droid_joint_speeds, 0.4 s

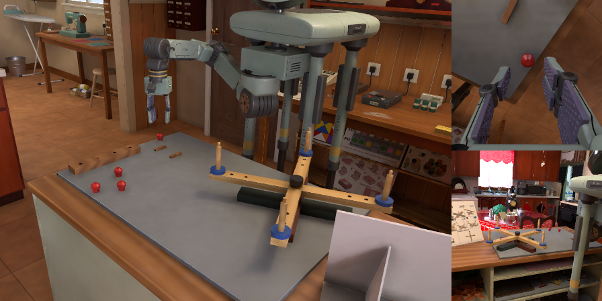R joints 111 105 -68 125 -65 98 -18, 476 -250 103, 0 1 -100, 59 -80 0, 43. Torso joints 617. Base. Camera 1207 828 556, -64 -65 -41, -72 69 4

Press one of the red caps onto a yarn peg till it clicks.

[0.01, -0.04, -0.05, 0.03, -0.06, -0.03, -0.01, 0.64, 0.000, 0.000, 0.000, 0.000]
